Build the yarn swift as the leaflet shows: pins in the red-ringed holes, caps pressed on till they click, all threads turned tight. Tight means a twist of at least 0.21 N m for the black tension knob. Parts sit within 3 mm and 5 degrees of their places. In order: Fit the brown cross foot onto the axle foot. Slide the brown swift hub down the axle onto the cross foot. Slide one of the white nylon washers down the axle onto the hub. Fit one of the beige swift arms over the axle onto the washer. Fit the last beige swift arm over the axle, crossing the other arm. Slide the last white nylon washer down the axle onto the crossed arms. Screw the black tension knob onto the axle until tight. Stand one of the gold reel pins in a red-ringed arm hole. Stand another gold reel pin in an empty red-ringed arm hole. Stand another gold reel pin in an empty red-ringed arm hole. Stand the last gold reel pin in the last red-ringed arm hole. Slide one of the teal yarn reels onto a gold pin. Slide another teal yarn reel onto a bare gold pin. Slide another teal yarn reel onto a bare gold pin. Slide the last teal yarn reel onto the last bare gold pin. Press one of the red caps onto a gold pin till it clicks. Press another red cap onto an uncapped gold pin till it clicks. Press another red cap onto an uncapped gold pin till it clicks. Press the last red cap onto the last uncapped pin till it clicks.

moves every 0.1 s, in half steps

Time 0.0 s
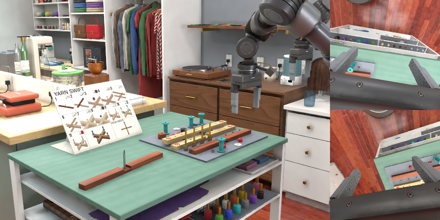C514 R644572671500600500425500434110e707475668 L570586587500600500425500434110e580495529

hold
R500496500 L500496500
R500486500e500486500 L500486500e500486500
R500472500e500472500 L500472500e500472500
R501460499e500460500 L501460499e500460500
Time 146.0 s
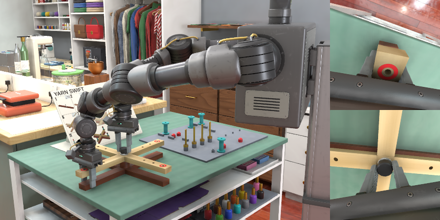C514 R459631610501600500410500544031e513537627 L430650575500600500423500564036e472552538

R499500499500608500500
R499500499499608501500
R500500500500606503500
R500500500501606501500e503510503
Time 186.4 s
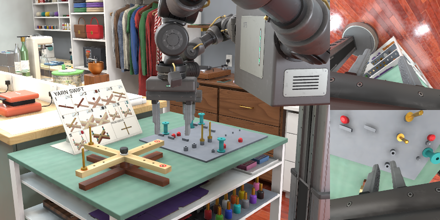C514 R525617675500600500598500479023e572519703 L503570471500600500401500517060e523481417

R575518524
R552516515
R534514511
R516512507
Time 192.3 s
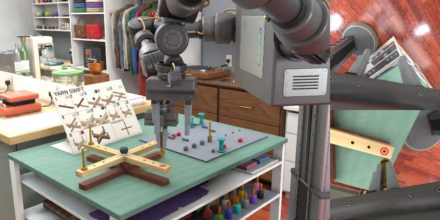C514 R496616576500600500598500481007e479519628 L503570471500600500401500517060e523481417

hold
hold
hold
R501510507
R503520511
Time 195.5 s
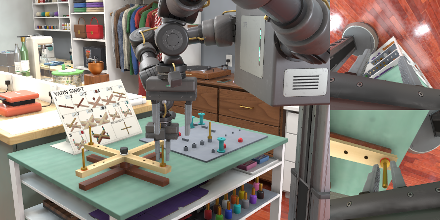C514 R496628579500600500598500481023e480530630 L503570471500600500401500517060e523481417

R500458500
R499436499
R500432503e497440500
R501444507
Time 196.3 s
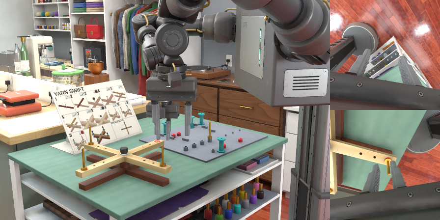C514 R497611588500600500598500481023e483516641 L503570470500600500401500517060e523481417

R516500617
R517502622e571496627
R522504620501502499500
R526504616
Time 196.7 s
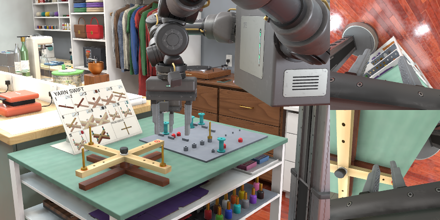C514 R500611613500600500598500481023e497515667 L503570471500600500401500517060e523481417

R533506614
R536508614
R541510614500502500500
R550510612
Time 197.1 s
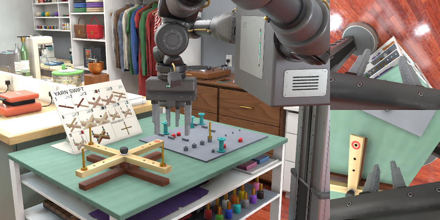C514 R508613636500600499598499480023e521518689 L503570471500600500401500517060e523481417

R556508606
R561508603
R568510599
R572512594501502501500
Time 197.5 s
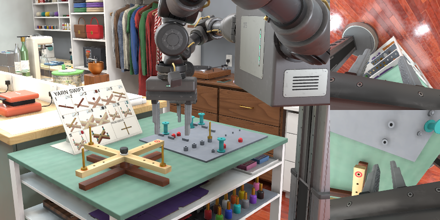C514 R520615657500600499598499480023e552520701 L503570471500600500401500517060e523481417

R575512592
R580512590
R580512585
R579514582501502499500
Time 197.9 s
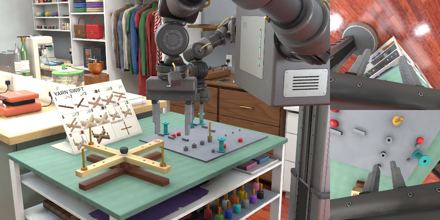C514 R536617675500600499598500479023e582520703 L503570471500600500401500517060e523481417

R572516572e605500483
R558516555
R543516539
R527514527
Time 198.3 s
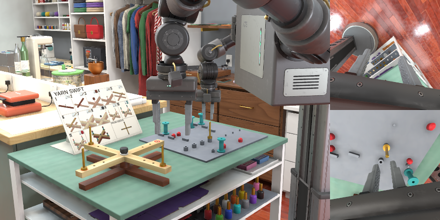C514 R548621687500600500598500478023e599520699 L503570471500600500401500517060e523480417

R516510515
R507506507
R501504501
R500502500
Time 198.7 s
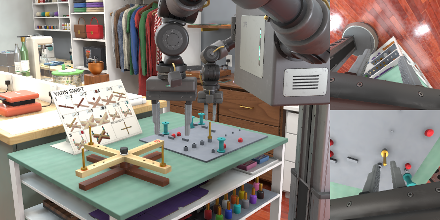C514 R550622689500600500598500478023e601520699 L503570471500600500401500517060e523480417

hold
hold
R500508500
R500520500499502501500
R500538500
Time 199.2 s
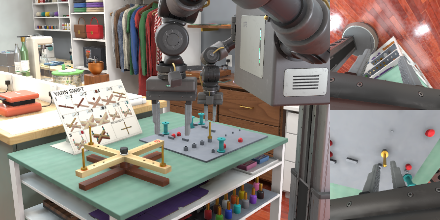C514 R550624689500600500598500478023e600521699 L503570471500600500401500517060e523480417

R499550501e489524503
R499556501
R500552500
R500540500
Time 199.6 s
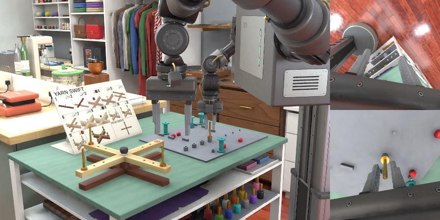C514 R550634689500600499597500477023e596525700 L503570471500600500401500517060e523481417

R500526500
hold
hold
hold
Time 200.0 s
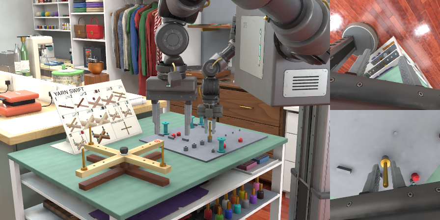C514 R550638689500600499597500477023e594527700 L503570471500600500401500517060e523481417

R501500499500500500477
hold
hold
hold
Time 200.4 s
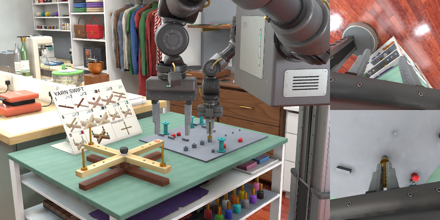C514 R550638689500600499597500477007e594527700 L503570471500600500401500517060e523481417

hold
hold
R500492500
R500482500
R499464499
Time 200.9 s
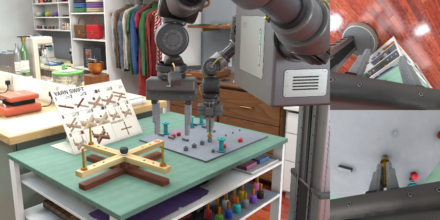C514 R550636689500600499597500477007e595526700 L503570471500600500401500517060e523481417

R493448493e517484497
R476440482e500488500
R450444462
R426452447
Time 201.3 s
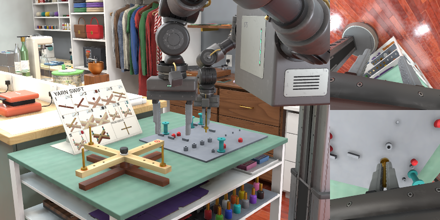C514 R544625684499600500597501477007e595523700 L503570471500600500401500517060e523481417

R415462438
R409470435
R408474431500502500500
R408476431
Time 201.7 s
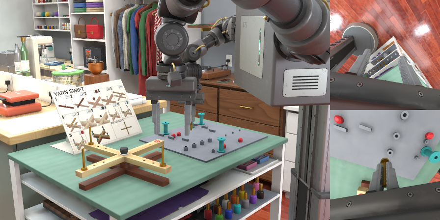C514 R525619671500600500597500476007e572521703 L503570471500600500401500517060e523481417

R411478431
R408480431
R408482431
R408486434500502500500e373482461
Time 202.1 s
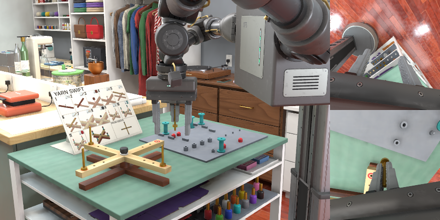C514 R509615659500600500597500476007e545519700 L503570471500600500401500517060e523481417

R411488434e380480454
R422492442e401484455
R442498454
R457502469
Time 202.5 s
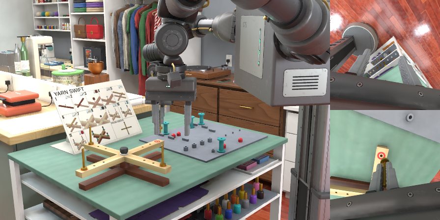C514 R492614646500600500597500475007e524516691 L503570471500600500401500517060e523481417

R473506482
R484508490
R493506493
R497504497
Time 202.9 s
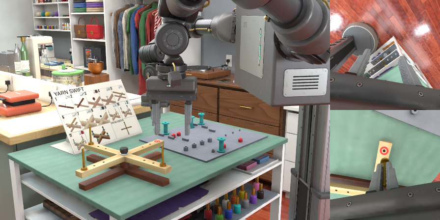C514 R489615644500600500597500475007e520517688 L503570471500600500401500517060e523481417

hold
hold
hold
R503510506
R504522513
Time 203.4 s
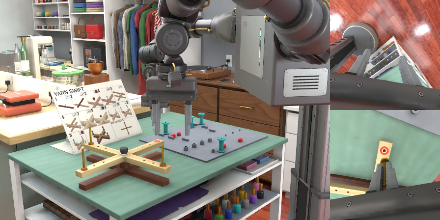C514 R489616645500600500597500475007e520517688 L503570471500600500401500517060e523481417

R507530516
R506532514
R504526510
R501520504
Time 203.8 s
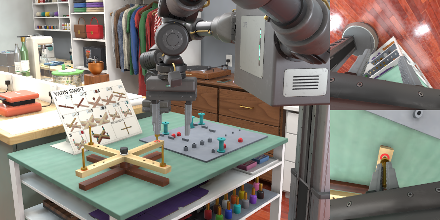C514 R490622647500600500597500475007e521520689 L503570471500600500401500517060e523481417

R500514500
R500510497
R500506500
hold
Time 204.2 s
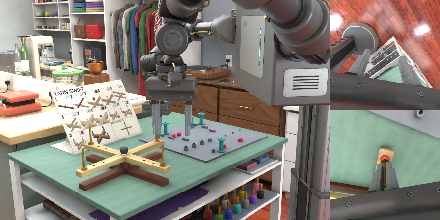C514 R490624647500600500597500475007e520521688 L503570471500600500401500517060e523481417

hold
hold
R501506499
R501512499
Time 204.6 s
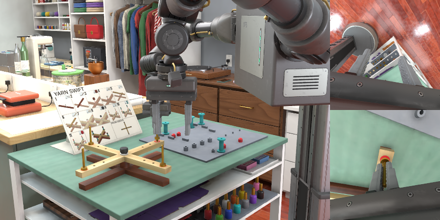C514 R490625647500600500597500475007e520521688 L503570471500600500401500517060e523481417

R500516500
R500514500
R500510500
hold
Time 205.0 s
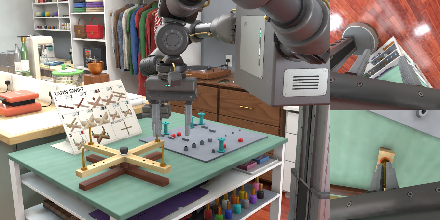C514 R490628647500600500597500475007e519523688 L503570471500600500401500517060e523481417

hold
hold
hold
R500500500500502500516
hold
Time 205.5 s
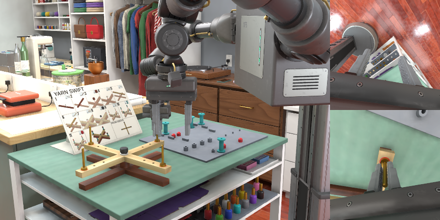C514 R490628647500600500597500475018e519523688 L503570471500600500401500517060e523481417

R500500500500500500500
hold
R500494500
R500480500
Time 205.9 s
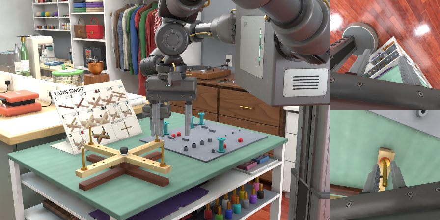C514 R490627647500600500597500475023e520523688 L503570471500600500401500517060e523481417

R500458500e507474507
R500436500
R503430503
R507440507
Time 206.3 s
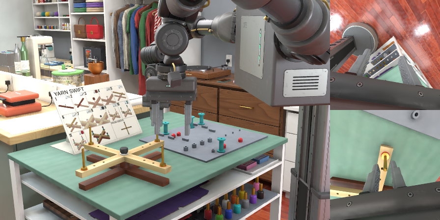C514 R490615648499600500597501475023e522517690 L503570471500600500401500517060e523481417

R518460524
R536480549
R553498572499500499530
R564510586
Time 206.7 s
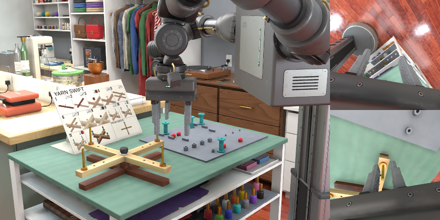C514 R498612658500600499597500475023e534516696 L503570471500600500401500517060e523481417

R575518589
R582522582
R591524568
R601528549
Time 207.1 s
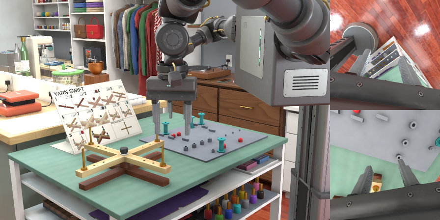C514 R513616673500600499597500475053e558520702 L503570471500600500401500517060e523481417

R606530524
R610530500
R609530476
R604530454
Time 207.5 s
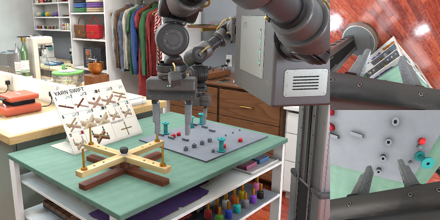C514 R537623673500600499597500475053e578521703 L503570471500600500401500517060e523481417

R595528442e521482499
R587528435e490476504
R578526439e467478502
R562524449500502500500e460492500
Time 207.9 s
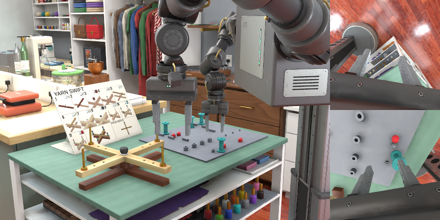C514 R554628660500600500597500475053e577517703 L503570471500600500401500517060e523481417

R544520464e463500500
R527518476e470508499
R516514487e477506500
R507510493
